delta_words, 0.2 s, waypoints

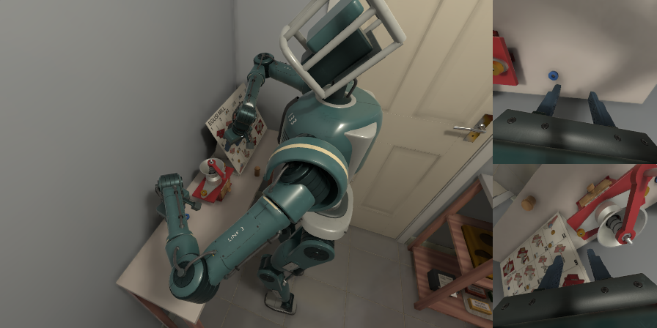R -62 627 763, -29 91 29, -73 -1 -68, 46. L -260 726 471, -15 98 9, -50 0 -87, 53. Base. Camera 839, 0 69 72, 100 0 0

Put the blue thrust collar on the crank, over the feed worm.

R right 32 down 16 away 37 cw 7 tipright 1 L left 1 down 24 away 41 tipaway 2 cw 4 tipleft 2 B500500500
